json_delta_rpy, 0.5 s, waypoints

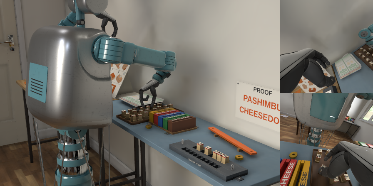R 427 -46 80, -21 -27 -94, -81 59 1, 15, tips 16 26 124, 15 68 126, 7 44 74. L 412 250 429, 0 0 -100, -100 0 0, 39, tips 15 -19 124, 24 -74 125, 6 -74 125. Base. Camera -729 -1403 589, 61 75 -24, 77 -64 -3

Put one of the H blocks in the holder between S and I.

{"right": {"position": {"x": 4.8, "y": 12.8, "z": -17.3}, "rotation": {"roll": -0.1, "pitch": -0.5, "yaw": -0.3}, "grip": 0.16, "thumb": {"thumb_x": 0.1, "thumb_y": -0.2, "thumb_z": 0.0}, "index": {"index_x": 0.0, "index_y": -0.2, "index_z": 0.0}, "middle": {"middle_x": 0.0, "middle_y": 0.1, "middle_z": 0.2}}, "left": {"position": {"x": 0.2, "y": -0.2, "z": 0.2}, "rotation": {"roll": -0.1, "pitch": 0.0, "yaw": 0.0}, "thumb": {"thumb_x": 0.1, "thumb_y": 0.2, "thumb_z": 0.0}, "index": {"index_x": 0.1, "index_y": 0.8, "index_z": 0.2}, "middle": {"middle_x": 0.0, "middle_y": -0.2, "middle_z": 0.1}}, "base": {"forward": -0.1, "left": 0.0, "turn_left": 0.0}}
